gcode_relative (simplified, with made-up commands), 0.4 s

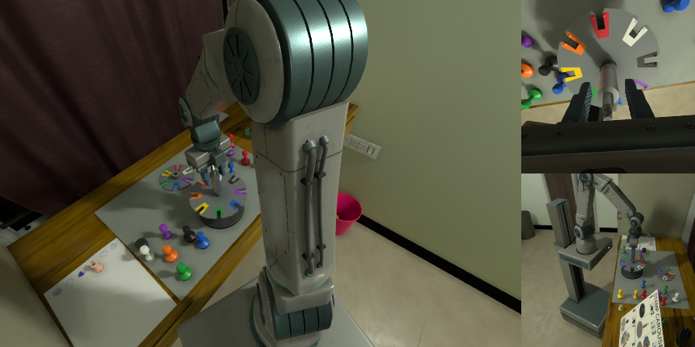R 437 -10 178, -1 0 -100, 27 -96 -1, 42. Base. Camera -10 109 697, 56 -34 -75, -52 -85 0

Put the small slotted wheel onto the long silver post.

G91 G1 X4.3 Y1.3 Z42.0 A-0.2 B-0.3 C1.0 S50.3
